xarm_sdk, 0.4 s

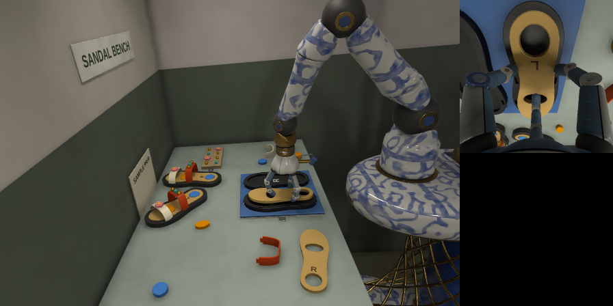R 402 -71 54, 0 0 -100, 50 86 0, 66, tips 0 -42 146, 36 20 146, -35 19 146. Base. Camera 504 786 638, 8 -89 -44, -100 -4 -9
arm.set_servo_cartesian([401.8, -71.3, 53.9, 179.8, 0.2, 149.7])
arm.set_gripper_position(392)
arm.move_thumb(0.0, -41.8, 146.4)
arm.move_index(35.6, 20.1, 146.4)
arm.move_middle(-34.7, 19.3, 146.2)
base.move(0.0, 0.0, 0.0)

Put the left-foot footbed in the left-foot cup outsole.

arm.set_servo_cartesian([402.1, -72.1, 54.0, 179.7, 0.1, 149.7])
arm.set_gripper_position(304)
arm.move_thumb(0.0, -29.0, 143.7)
arm.move_index(20.2, 9.8, 141.5)
arm.move_middle(-19.7, 11.3, 141.6)
base.move(0.5, -0.8, 0.0)
